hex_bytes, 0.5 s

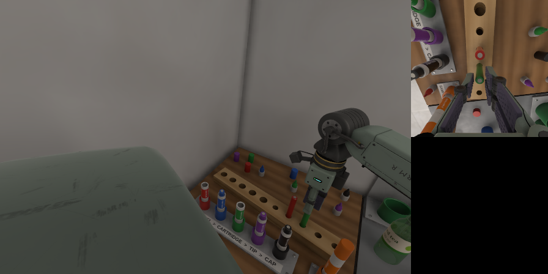R 289 441 365, 1 100 0, 71 0 70, 21. Base. Camera 1364, 0 52 85, 100 0 0

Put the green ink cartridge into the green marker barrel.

8037FD7228077FE800EA7800800800
